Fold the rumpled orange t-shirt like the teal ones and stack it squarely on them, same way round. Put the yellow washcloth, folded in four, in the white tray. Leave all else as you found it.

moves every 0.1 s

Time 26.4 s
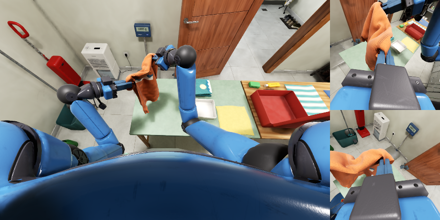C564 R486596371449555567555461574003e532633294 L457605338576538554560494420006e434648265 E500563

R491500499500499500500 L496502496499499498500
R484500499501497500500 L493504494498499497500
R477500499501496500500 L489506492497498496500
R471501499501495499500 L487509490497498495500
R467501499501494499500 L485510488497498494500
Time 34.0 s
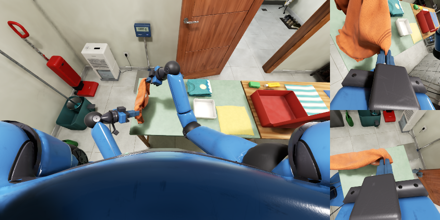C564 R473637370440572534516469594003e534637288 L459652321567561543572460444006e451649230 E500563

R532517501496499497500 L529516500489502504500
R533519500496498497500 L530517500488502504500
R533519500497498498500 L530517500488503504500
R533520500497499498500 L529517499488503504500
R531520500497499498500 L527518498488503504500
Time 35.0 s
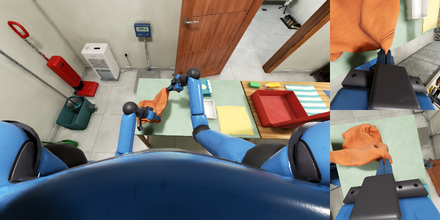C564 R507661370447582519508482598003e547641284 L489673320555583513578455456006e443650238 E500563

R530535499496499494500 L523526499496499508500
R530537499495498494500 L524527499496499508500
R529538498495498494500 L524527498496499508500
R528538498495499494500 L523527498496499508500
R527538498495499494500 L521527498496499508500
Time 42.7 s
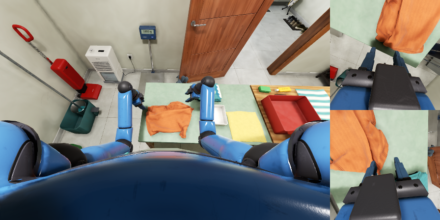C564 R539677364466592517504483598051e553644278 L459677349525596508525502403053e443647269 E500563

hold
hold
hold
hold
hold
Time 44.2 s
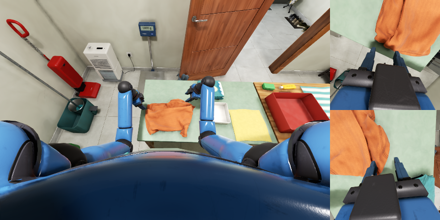C564 R540677364466592517504483598051e554644277 L459677348526596508525501403053e444647268 E500563

hold
hold
hold
R496500499 L501500497
R490500499 L501500494500499500497
R483501499499500499500 L502501489499498501500
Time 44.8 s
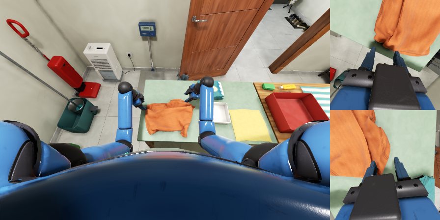C564 R538677363466592517503483599051e553644276 L459677347526596508526501403053e444648267 E500563

R477501499498500498500 L504501485499498502500
R470501499 L505501481499498502500
R465501498498500499497 L507502478499497502500
R460502498497500498497 L508502475499496502500
R456502498497499498500 L508502473499496502500
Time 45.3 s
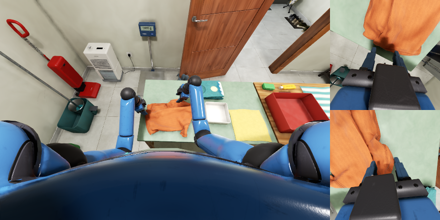C564 R520678363469594513503487599051e547644279 L463678336521597508532501405050e445650257 E500563

R454502498497499498500 L508503472499496502500
R453502498497500498500 L508504471498496503500
R453503497497500498500 L508504471498496503500
R454503497497500498500 L508504471498495503500
R456503498497500498500 L508504472498495503500
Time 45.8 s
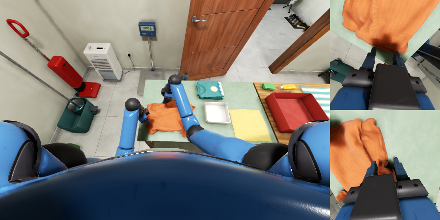C564 R494680362474596507502493600048e537640284 L467680320515599507540500408050e444650243 E500563

R459503498497499498500 L508504474498495503500
R463503497497499497500 L507504477498496503500
R468503498497500497500 L506504480499496503500
R475504499498500498500 L505505484499496502500
R481504498498500499500 L504506488498496502500
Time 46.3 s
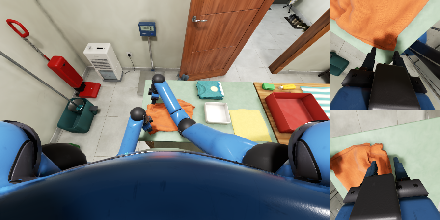C564 R476682361478598502501498600048e526633291 L471682309509599506547501412050e440650233 E500563

R486506498499500499500 L503507491498497502500
R489509499500500498497 L502510493498498502500
R491513499500500498500 L502513494498498502500
R492516500500500498500 L502516494499498503497
R493519499500500498500 L502517494499499503500
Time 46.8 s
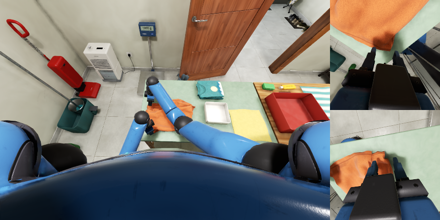C564 R469688360482598500501500600045e521630293 L472689304504600502552500414050e438649231 E500563

R493519499500500498500 L502518495498499502500
R495518499500500498500 L501517496499498501500
R496515499500500498500 L501514497499498501500
R497511499 L501511498
R498507500 L501507499500500501500
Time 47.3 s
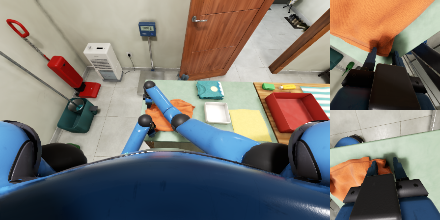C564 R466697360486599500501500600045e518627294 L473698302501600500554500416047e437649231 E500563

R499504500
hold
hold
L500500500
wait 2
R500501500 L500501500
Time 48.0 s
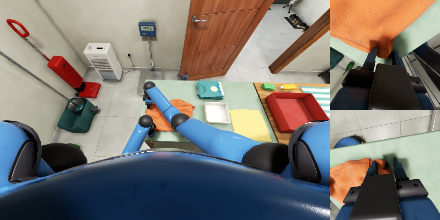C564 R466698360486599500501500600045e518627295 L473699302500600500554500416047e437649231 E500563

R500501499500500499492 L500501500500500500492
hold
R500501500
hold
hold
hold
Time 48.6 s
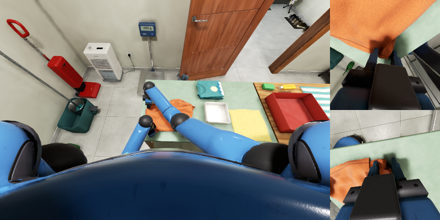C564 R466699360486599500501501600038e518627295 L473699302500600500554500416039e437649231 E500563

R500500500501500500492 L500500500500500500492
hold
hold
hold
R500501499500500500490 L499500501500500500490
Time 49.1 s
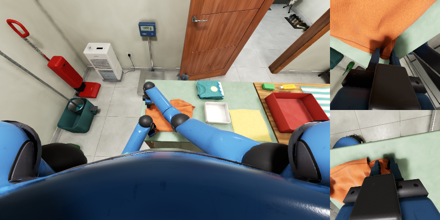C564 R465699360486599500501500600023e518627294 L473699302500600500554500416024e437649231 E500563

R500501499500500500490 L499500501500500500490
R500501500500500500503
hold
R500500500500500500493 L500500501500500500492
R500501499500500500490
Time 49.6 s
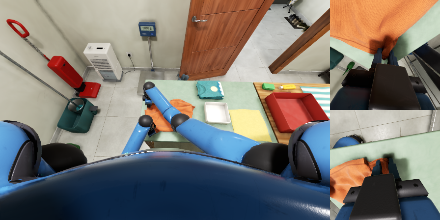C564 R465699360486599500501500600023e518627294 L472699302500600500554500416020e437649231 E500563

R500501499500500500490
R500500499500500500490
hold
hold
hold
L500500500499500500503
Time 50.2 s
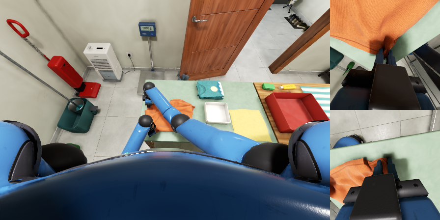C564 R465699359486599500501500600013e518627294 L472699302500600500554500416013e437649231 E500563

hold
L500500500500500500500
R500501500500500501495 L500500500500500500494
hold
R501501500500500500500 L499500501500500500492
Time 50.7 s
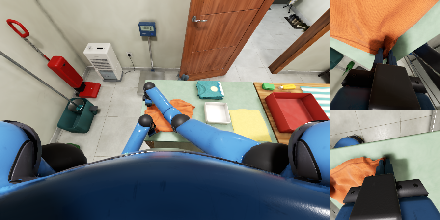C564 R465699359486599500501500600006e518628294 L472699302500600500554500416016e437649231 E500563

hold
R500501500
hold
R500501500500500500495 L500500500500500500495
hold
hold
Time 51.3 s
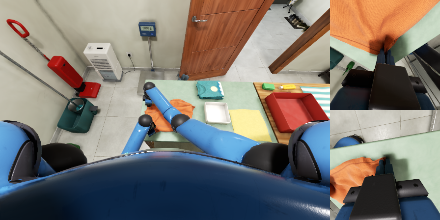C564 R466699359486599500501500600006e518628294 L472699303500600500554500416007e437649231 E500563

hold
hold
hold
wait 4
R502497501501500501500 L502497501501501499500
R504494502502500502500 L503494502502503497500
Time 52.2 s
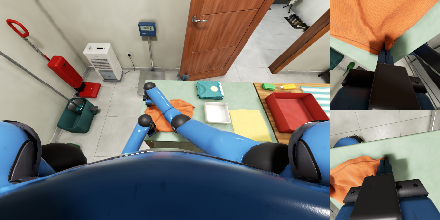C564 R466698360485599501501499600003e519628293 L473698303501600501553500415004e438649231 E500563

R506489504503500503500 L505488503502505495500
R508484505504500504500 L507483504503507493500
R511480507505500505500 L509480504504509492500
R513479507506501506500 L510479505505509492500
R514478506506501506500 L511478505505509492500
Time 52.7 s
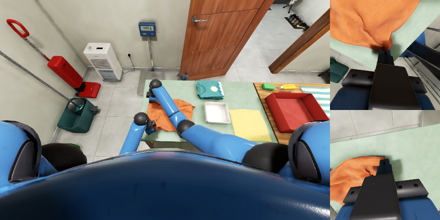C564 R472688363476597510502490599003e525634288 L477688305516599507539500408004e438649230 E500563

R515478506506500505500 L512478505504509491500
R516479506506500505500 L513478505502507491500
R517480506506501506500 L515479505501505491500
R520479506506500507500 L518479505501505491500
R523478506507500506500 L519477505501505491500
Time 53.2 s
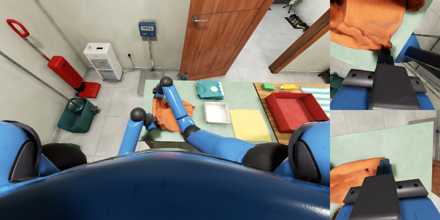C564 R482676366465591522505479598003e534640283 L486676308533594507528498404004e440650233 E500563

R525477505507501506500 L522476505501505490500
R527476505506501506500 L524476505500505490500
R529476505506500506500 L525476505500504491500
R530476505507500506500 L526475505501504491500
R530475505507501506500 L528475505501505490500
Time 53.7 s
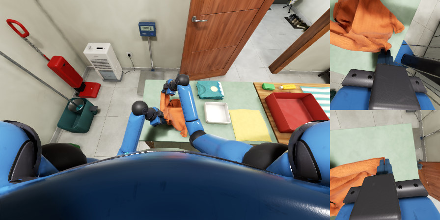C564 R498663369455583533509467594003e542643278 L499662311550587505519495402004e443650242 E500563

R530474505507501506500 L528475505501505490500
R530474504507500506500 L527474505500505490500
R529474504507500507500 L526474504500505490500
R528474505506501507500 L525474503501505491500
R527475505506501506500 L524474503501504491500
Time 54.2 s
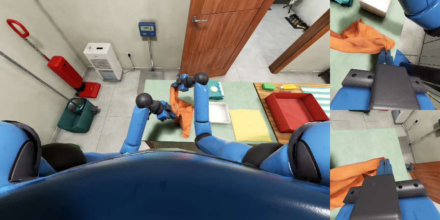C564 R514648371446572544515457589003e549645276 L514648313565576501509493401004e448650253 E500563

R524475504507501506500 L523473502501504490500
R521474503507500506500 L521473501501504490500
R519473503506500507500 L519473501502503491500
R518472503505499508500 L518473502503501492500
R518471502504499508500 L518471502504500492500
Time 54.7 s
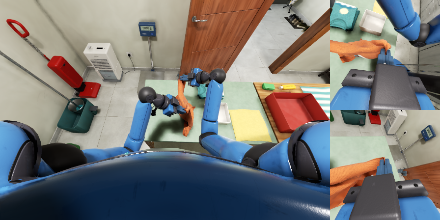C564 R525635373438560551520450584003e555644277 L524635314576566500503496400004e452649261 E500563

R519469502504499509500 L518469501504499492500
R519468503505499510500 L518467501504499492500
R518467503505499510500 L519467501505499492500
R518466502505499509500 L519466502505499491500
R518466502505499509500 L518466502504500491500
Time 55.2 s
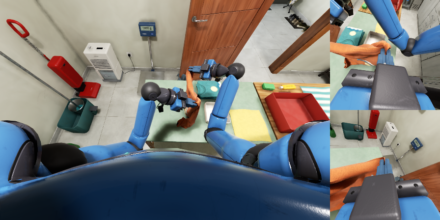C564 R536615374427542554528446579003e562642282 L536615315586551507505504400004e458647267 E500563

R517467502504499510500 L516467501504500492500
R516468502504499510500 L516468501505499492500
R515470502505499509500 L515469501504499492500
R513471501505499508500 L514471501504499492500
R512474501504499507500 L512474501504500493500
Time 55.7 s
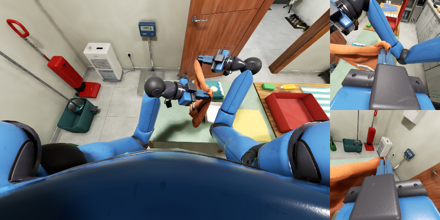C564 R544598375420525555536445576003e569638287 L544598315592538511508511401004e464643273 E500563

R511477501503499507500 L510477500503500494500
R509480501503499506500 L509480500503499495500
R507484501502500505500 L507484500503499496500
R505489500501500503500 L505488500502500497500
R503493500501500502500 L503493500
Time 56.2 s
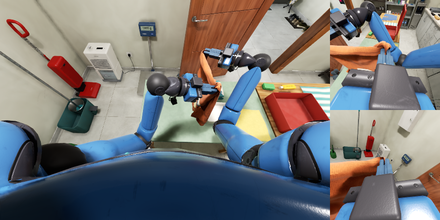C564 R549589375418515555540446574003e572635290 L548589316594530513509514401004e469641277 E500563

R501496500 L501497500500500499500
hold
hold
hold
hold
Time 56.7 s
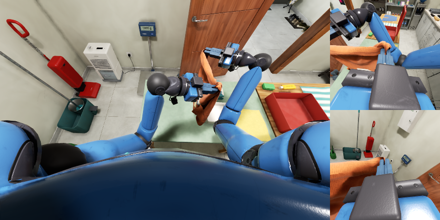C564 R549589375418515555540446574003e573635290 L548589316595530514510514401004e469641277 E500563

hold
hold
hold
hold
hold
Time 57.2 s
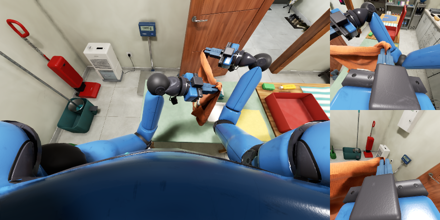C564 R549589375418515555540446574003e573635290 L548589316595530513510514401004e469641277 E500563

hold
hold
hold
hold
hold
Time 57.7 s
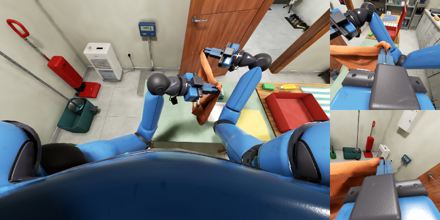C564 R549589375418515555540446574003e573635290 L548589316594530513510514401004e469641277 E500563

hold
hold
hold
hold
hold
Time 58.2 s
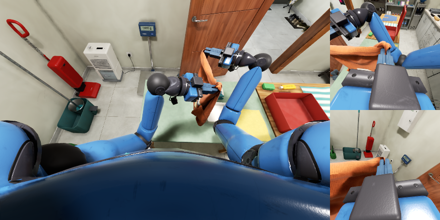C564 R549589375418515555540446574003e573635290 L548589316594530513510514401004e469641277 E500563

hold
hold
hold
hold
hold
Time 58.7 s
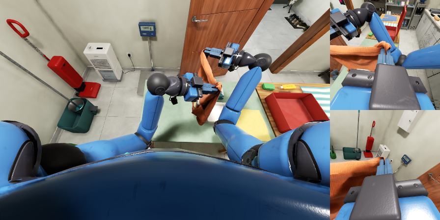C564 R549589375418515555540446574003e573635290 L548589316594530513510514401004e469641277 E500563

hold
hold
hold
hold
hold
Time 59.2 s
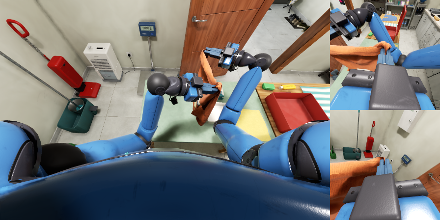C564 R549589375418515555540446574003e573635290 L548589316594530513510514401004e469641277 E500563

hold
hold
hold
hold
hold
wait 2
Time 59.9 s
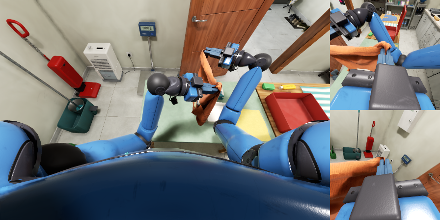C564 R549589375418515555540446574003e573635290 L548589316594530513510514401004e469641277 E500563

hold
hold
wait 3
R503504501500500499500 L503504499500500501500
R506510502500501498500 L507509499500500502500
R510516503499501496500 L510515499501500504500
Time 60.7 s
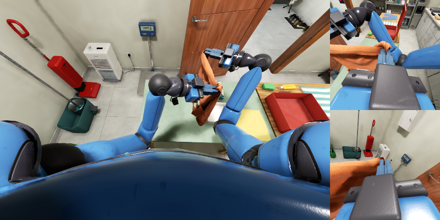C564 R550590376418516555539446574003e573635290 L549590315594531513510514401004e469641276 E500563

R512520503498501495500 L512520499501500505500
R511522503497501495500 L511523498500499505500
R508522502497501495500 L507523499500499505500
R502521501498501494500 L501520499499501506500
R496519500498501494500 L495519499497501506500
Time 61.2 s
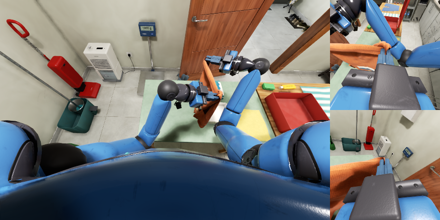C564 R555603377421526556535445576003e573636288 L554603315590541513508515401004e469643272 E500563

R490519500497501494500 L489518500497501506500
R486518500497501493500 L486518500497502507500
R483518500498501493500 L483518500497502507500
R480518500498501494500 L481518500497502506500
R479518500498502494500 L479518500497501506500
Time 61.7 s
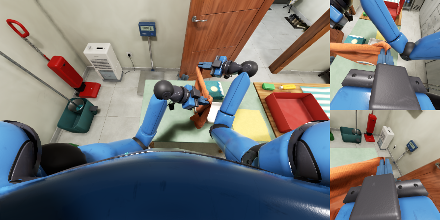C564 R548612377426537555530445578003e567639285 L547612315585551509504510401004e465644270 E500563

R478519499497502494500 L478519500496501507500
R477518499497501494500 L478519499496502507500
R478519500497501494500 L478519499497502507500
R477519500497501494500 L477519500499501507500
R476519500497501494500 L476520500501500506500
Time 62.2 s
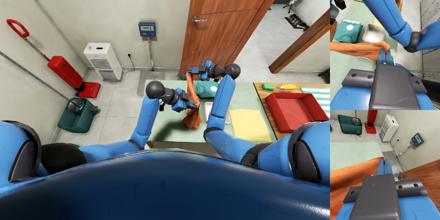C564 R534624377433550555525446580003e560642282 L534624315578563503501504400004e459646268 E500563

R474520499497501494500 L475520500502499506500
R472519499497500494500 L473520500502499507500
R471519500497500493500 L470520500502499507500
R470520500496501493500 L469520500502499507500
R469521499496501494500 L469520499502499507500
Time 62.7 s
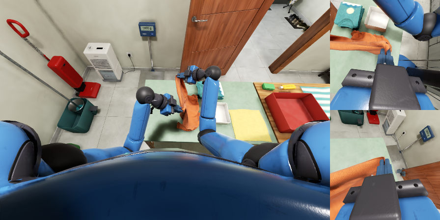C564 R519635378440561552520449584003e552643280 L518635316569572507502508400004e452649260 E500563

R468520499497501494500 L469520499502499507500
R468520500497501494500 L468521499502499507500
R468520500497500494500 L468521500502499506500
R470520500497500493500 L470521500502499506500
R471520500497501493500 L471521500502499507500
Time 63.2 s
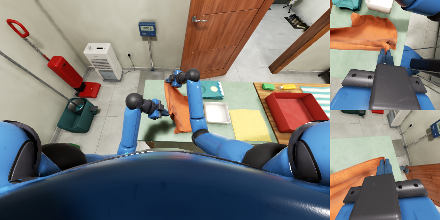C564 R501647378449571548515452587003e545643280 L501647315560579512503512401004e446650249 E500563

R472521499497501494500 L472521500502499507500
R475521499497501494500 L474521500501499507500
R476522500497500495500 L476523500500499508500
R475523500497500497500 L476524500499500509500
R475526500498501497500 L475526499497500509500
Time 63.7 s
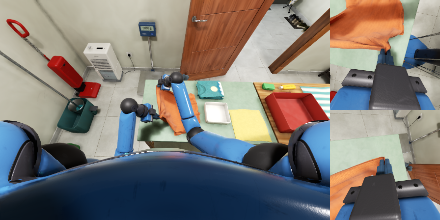C564 R488658378456578545511456589003e538641282 L488658316550586513503514401004e443650242 E500563

R475527500498500497500 L475528499497500510500
R474528499498500497500 L474529500497500510500
R474529499498500496500 L474530500497500510500
R475530499498500496500 L475530500497500510500
R476529500498501497500 L476529500497500511500
